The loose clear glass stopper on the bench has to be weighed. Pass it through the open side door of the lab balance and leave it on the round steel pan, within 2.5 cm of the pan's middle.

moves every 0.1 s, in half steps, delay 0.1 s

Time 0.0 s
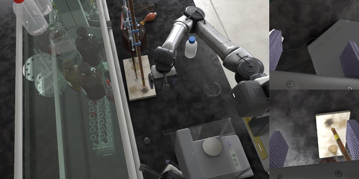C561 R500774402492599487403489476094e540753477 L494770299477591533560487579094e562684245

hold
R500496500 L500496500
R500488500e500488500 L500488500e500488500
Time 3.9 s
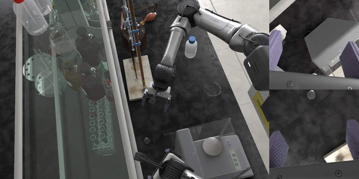C561 R488789376471585456406484531094e536739469 L494730299477592533560487579094e562644245

R476594452476520500500
R472592450476520500500
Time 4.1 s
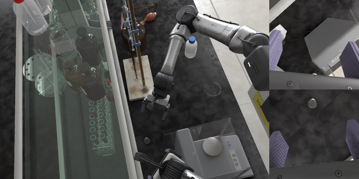C561 R486799370468581451409487539094e535746465 L494730299477592533560487579094e562644245

R472590450476522498500
R472584452476520498500
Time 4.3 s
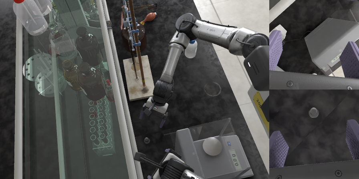C561 R483809365465577447412492547094e535754460 L494730299477592533560487579094e562644245

R473574456478518498500
R477554466484514499500
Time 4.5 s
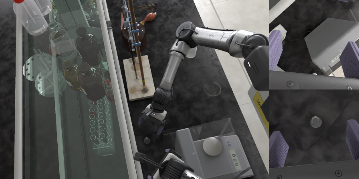C561 R480817360462573443415497553094e536762455 L494730299477592533560487579094e562644245

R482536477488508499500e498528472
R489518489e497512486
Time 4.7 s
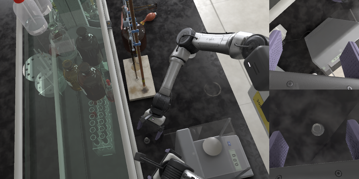C561 R478822357460570441417500556094e536765452 L494730298477592533560487579094e562644245

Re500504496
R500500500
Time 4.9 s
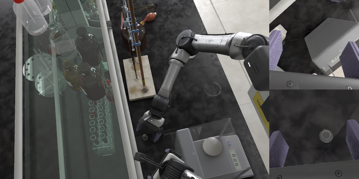C561 R478822357460570440417500556094e536766452 L494730299477592533560487579094e562644245

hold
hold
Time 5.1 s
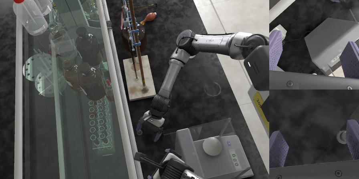C561 R478822357460570440417500556094e536766451 L494730299477591533560487579094e562644245

hold
R487502517500502500460
R471508534500502500460
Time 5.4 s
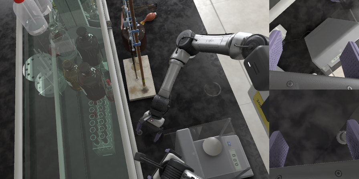C561 R477822357460570440417500556094e535765452 L494730299477592533560487579094e562644245

R457524539500500500460
R449538532
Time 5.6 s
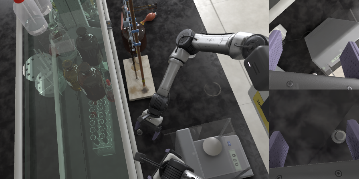C561 R473824361459570441418500557091e534763452 L494730299477591533560487579094e562644245

R459542517500500502464e476494478
R472542502e482504475
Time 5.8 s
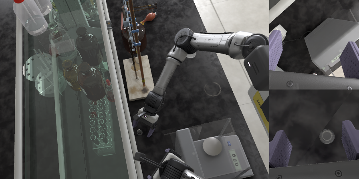C561 R468828364459569440417500556073e531762450 L494730299477591533560487579094e562644245

R486538495e488510475
R492530493e493510481
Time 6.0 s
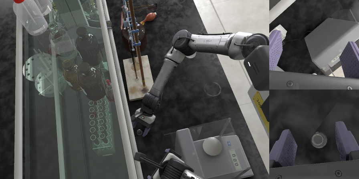C561 R465833364459569440417500556055e530763447 L494730299477591533560487579094e562644245

R496514498e497506490
Re500502498
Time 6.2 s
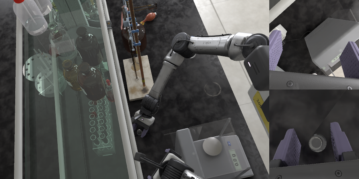C561 R465836363459569440417500556050e529764446 L494730299477592533560487579094e562644245

hold
R500500500
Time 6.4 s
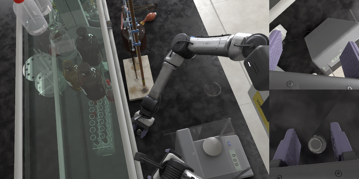C561 R465836363459569441417500556050e529764446 L494730299477591533560487579094e562644245

R500500500500502500460
R500500500500502500460
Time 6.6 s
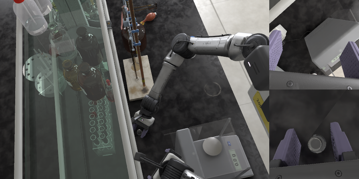C561 R465836363459569441418499557050e530764446 L494730299477591533560487579094e562644245

R500500500500500500460
hold
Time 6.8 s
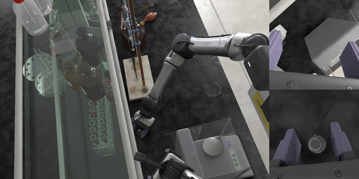C561 R465836363458569441418500557050e530764446 L494730299477591533560487579094e562644245

R500500500
R502500500500500500460
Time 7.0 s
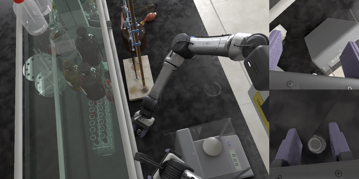C561 R465836363459569441418499557037e530764446 L494730299477591533560487579094e562644245

hold
hold
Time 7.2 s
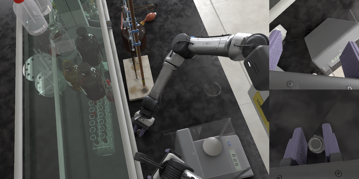C561 R465836363459569441418499557020e530764446 L494730299477591533560487579094e562644245

hold
hold
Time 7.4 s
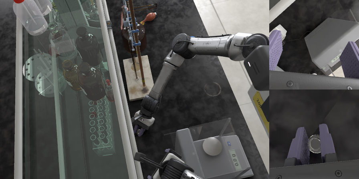C561 R465836363459569441418500557019e530764446 L494730299477591533560487579094e562644245

R500498500
R504480498500498498500
R514460497502494498500
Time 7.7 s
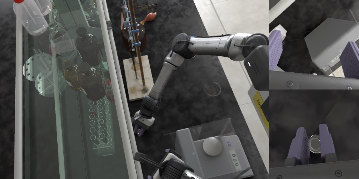C561 R465834363459569441418500557019e530764447 L494730298477592533560487579094e562644245

R536442499502484498500
R562436503502474498500
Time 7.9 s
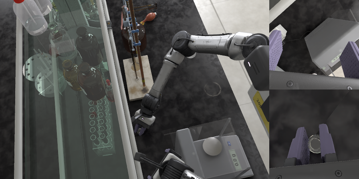C561 R469828363463570439415500552019e530760450 L494730298477591533560487579094e562644245

R582442508504472498500e508446553
R594454509502472498500
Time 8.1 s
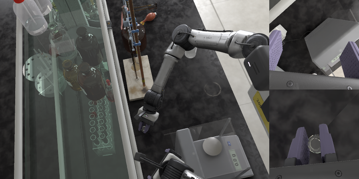C561 R477821364469571437410499543019e531754456 L494730299477591533560487579094e562644245

R602464510502474498500
R605470512500476498500
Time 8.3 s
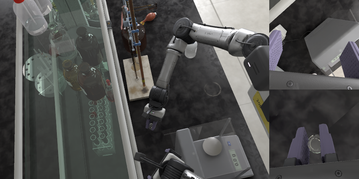C561 R488817365476572435406499534019e534751461 L494730299477591533560487579094e562644245

R608474510500476498500
R608478508500478498500
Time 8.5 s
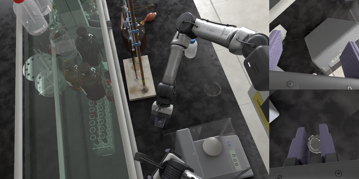C561 R499814366482572433403500526019e538748466 L494730299477591533560487579094e562644245

R608484506500478498500e528480530
R610488505498478498500e526482526
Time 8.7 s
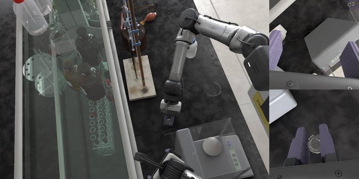C561 R511812367487572432402500518019e541746470 L494730299477591533560487579094e562644245

R606488498498478500500
R609488492498478500500
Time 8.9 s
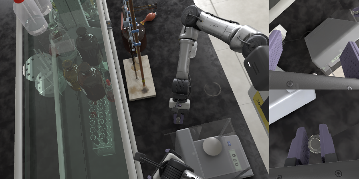C561 R523811367493572431401500510019e544745472 L494730299477591533560487579094e562644245

R608490484498476498500
R602490474498474498500
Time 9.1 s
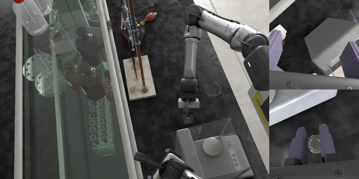C561 R534810366499572430400500502019e547746473 L494730299477591533560487579094e562644245

R587490459496474500500
R570492449496476500500e480536470
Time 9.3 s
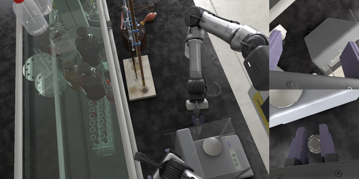C561 R544809362506571430400500492019e547750472 L494730299477591533560487579094e562644245

R544494453498482500500e473532466
R519496463498488500500
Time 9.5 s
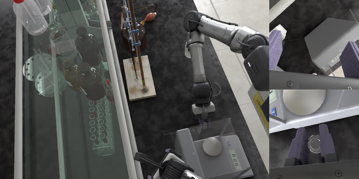C561 R550808356511570430401500485019e544753468 L494730298477592533560487579094e562644245

R508498481
hold
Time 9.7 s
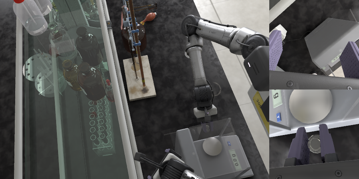C561 R550808354513570429402500482019e542755466 L494730299477592533560487579094e562644245

hold
hold
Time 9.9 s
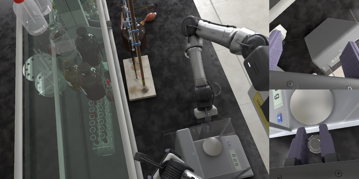C561 R551808354513570429402500482019e542755466 L494730299477591533560487579094e562644245

R501500486
R504500472
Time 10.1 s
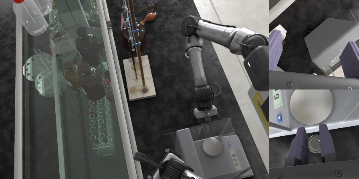C561 R551808353513570429402500482019e542756465 L494730299477591533560487579094e562644245

R505500462
R507500458
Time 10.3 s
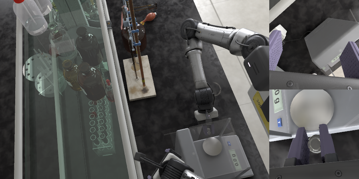C561 R551808349513570429402500482019e541760462 L494730299477592533560487579094e562644245

R508498454
R510500455
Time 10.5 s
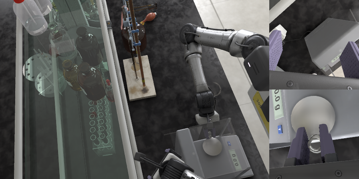C561 R552808344513570429402500482019e540764457 L494730299477592533560487579094e562644245

R507500460498498500500
R507500466e485518467
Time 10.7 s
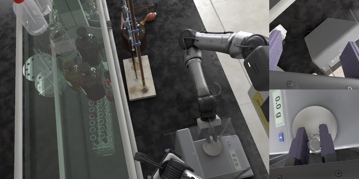C561 R553808339513569429402500482019e539767453 L494730298477592533560487579094e562644245

R506504472500498500500e488514471
R504508478
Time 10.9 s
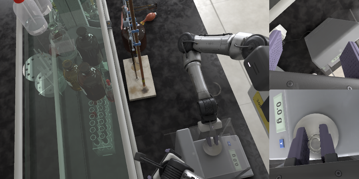C561 R554808336514569429402500481019e537769450 L494730299477591533560487579094e562644245

R505512488
R502512496
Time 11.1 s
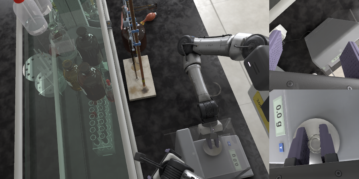C561 R554809335514569429402500481019e537770448 L494730298477592533560487579094e562644245

hold
hold
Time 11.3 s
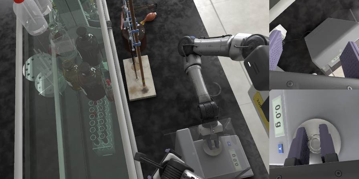C561 R554810334514569429402500481019e538771448 L494730299477592533560487579094e562644245

R500500500
hold
R500500500500498500525
hold
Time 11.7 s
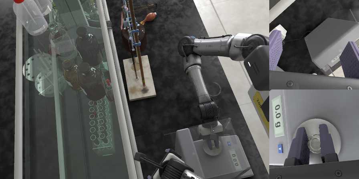C561 R554810335514569429402500481019e537770448 L494730299477591533560487579094e562644245

R500500500500500500500
hold
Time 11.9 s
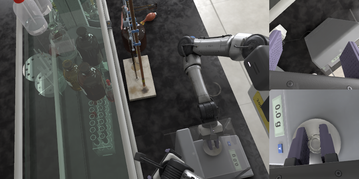C561 R554810334515569429402500480019e537770448 L494730299477591533560487579094e562644245

hold
hold
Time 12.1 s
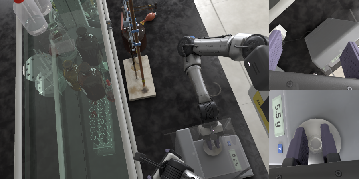C561 R554810334514569429402500480032e537770448 L494730299477591533560487579094e562644245

hold
hold
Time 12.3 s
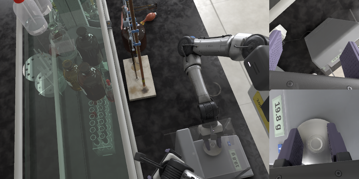C561 R554810334514569429402500480044e537770448 L494730299477591533560487579094e562644245

R500498502
R497492510
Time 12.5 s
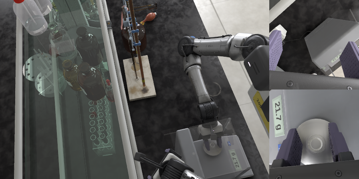C561 R554810335514569429402500480044e537770448 L494730299477591533560487579094e562644245

R494484520
R493488536500502502500
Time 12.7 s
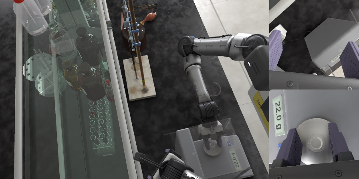C561 R554809336514569429402500480044e537769450 L494730298477591533560487579094e562644245

R490496547
R490500553500502500500
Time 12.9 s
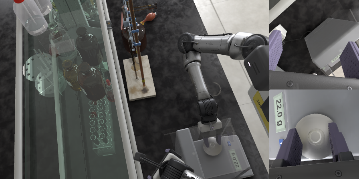C561 R553808340513569429402500481044e539765455 L494730298477591533560487579094e562644245

R488500555
R487498563
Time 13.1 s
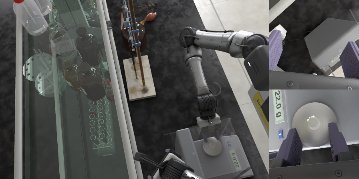C561 R552808346513569429402500482044e541761461 L494730299477591533560487579094e562644245

R488496573e516432557
R488492573
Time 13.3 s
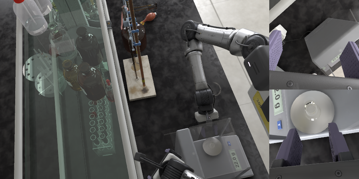C561 R551808353513569429402500482044e543753467 L494730298477591533560487579094e562644245

R487488565
R490488547
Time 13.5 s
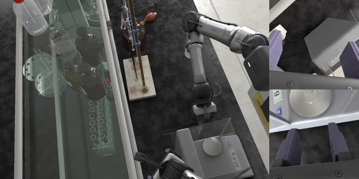C561 R549807361513569429402500482044e546746473 L494730299477591533560487579094e562644245

R494490532
R497494516
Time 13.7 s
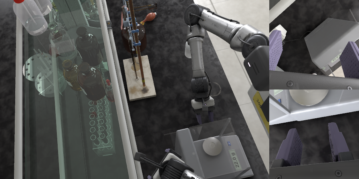C561 R548805366513569429402500482044e547742475 L494730299477591533560487579094e562644245

hold
hold
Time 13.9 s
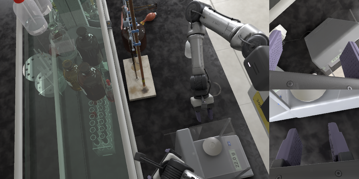C561 R548805368513569429402500482044e548741476 L494730299477591533560487579094e562644245

hold
hold
